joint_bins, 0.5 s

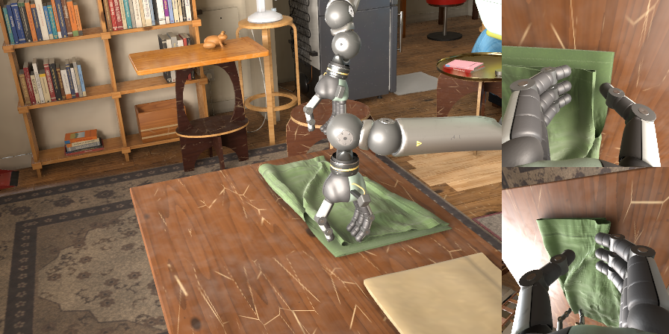R joints 77 69 -105 123 -53 -34 -48, 461 -316 897, 35 0 -94, -93 -3 -35, 28, tips 0 -24 145, 23 22 147, 0 22 147, -23 22 147. L joints 19 -5 -13 79 -10 -96 -155, 570 91 810, 4 0 -100, 100 1 4, 39, tips 0 30 145, 23 -28 147, 0 -28 147, -23 -28 147. Torso joints 821. Base. Camera 1026 1182 1509, -21 -89 -41, -96 27 -8

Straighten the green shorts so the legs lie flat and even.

128 128 128 128 128 128 128 57 128 128 128 128 128 128 128 128 128 128 128 128 125 129 128 131 128 128 129 63 128 125 127 128 131 128 128 130 128 128 131 128 128 128 128 128
